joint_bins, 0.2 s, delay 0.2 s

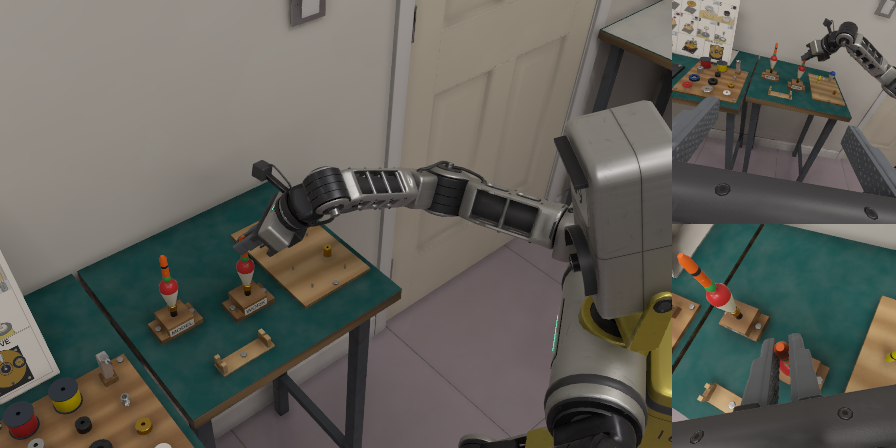R joints 87 14 -62 77 -135 87 48, 635 -52 155, 70 5 -71, 7 -100 0, 10. L joints 129 128 -50 121 -35 88 -9, 158 374 322, 82 -53 -22, -54 -84 1, 110. Torso joints 236. Base. Camera 205 754 998, 23 -71 -66, -95 -32 1

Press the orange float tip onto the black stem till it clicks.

129 128 128 129 128 128 128 0 128 128 128 128 128 128 128 255 128 128 128 128
